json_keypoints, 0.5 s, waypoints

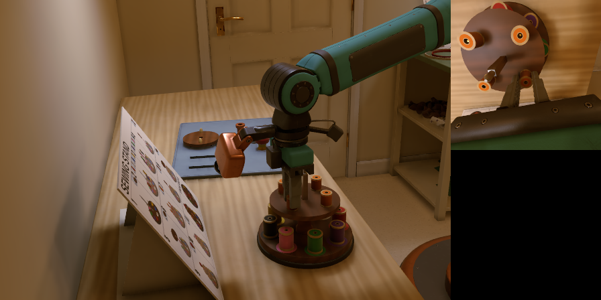R 711 -67 124, -1 1 -100, 26 96 1, 22. Camera 1229 633 601, -44 -81 -39, -87 50 -6
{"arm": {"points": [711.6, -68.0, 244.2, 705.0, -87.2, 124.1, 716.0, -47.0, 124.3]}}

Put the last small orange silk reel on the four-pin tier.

{"arm": {"points": [711.9, -67.5, 244.0, 703.7, -93.0, 123.8, 718.1, -40.2, 124.1]}}
